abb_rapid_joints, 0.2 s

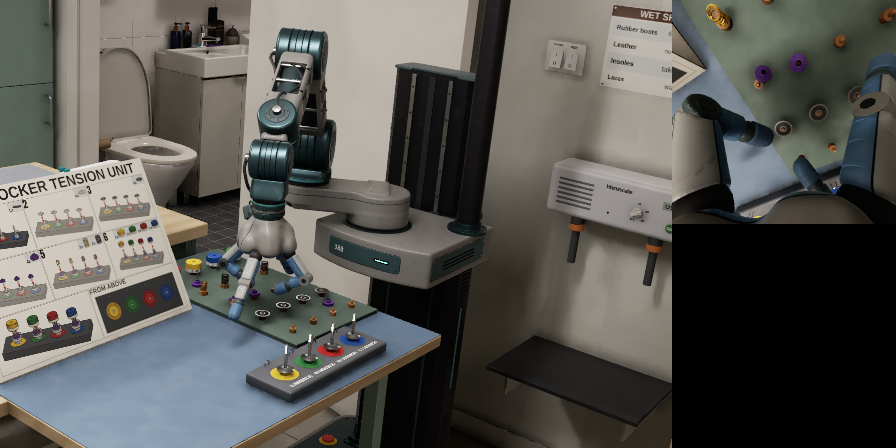R joints 57 -85 29 101 -1 51 -78, 501 50 52, -2 0 -100, -28 96 1, 38, tips 0 -28 127, 124 0 138, 0 28 128, -124 0 138. Torso joints 586. Base. Camera 1753 1059 722, -78 -54 -31, -59 80 9
MoveAbsJ [57.1,-84.9,29.2,100.6,-0.9,51.0,-77.7], vmax, fine, tool0;
g_MoveTo 37.7;
Set_thumb [0.0,-28.4,127.4];
Set_index [123.7,0.0,138.4];
Set_middle [0.0,28.3,127.6];
Set_ring [-124.4,0.0,137.8];
Set_torso [586.0];
Set_base [0.0,0.0,0.0];

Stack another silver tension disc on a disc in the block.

MoveAbsJ [58.0,-86.0,30.1,100.2,-0.7,50.3,-77.7], vmax, fine, tool0;
g_MoveTo 37.9;
Set_thumb [0.0,-28.4,127.3];
Set_index [124.3,0.0,138.4];
Set_middle [0.0,28.9,127.5];
Set_ring [-124.4,0.0,138.0];
Set_torso [584.7];
